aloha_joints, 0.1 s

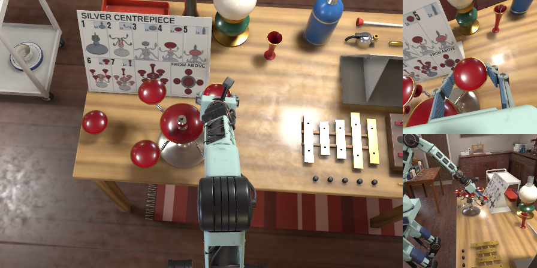R joints -8 26 -4 114 -23 2 29, 643 40 178, 62 1 -78, -1 -100 -2, 83. Torso joints 341. Base. Camera 69 57 1381, 35 2 -94, 7 -100 1
[-0.138, 0.457, -0.067, 1.989, -0.404, 0.028, 0.504, 0.60, 0.341, 0.000, 0.000, 0.000]

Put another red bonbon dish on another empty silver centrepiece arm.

[-0.124, 0.456, -0.054, 1.994, -0.408, 0.023, 0.496, 0.76, 0.341, 0.000, 0.000, 0.000]
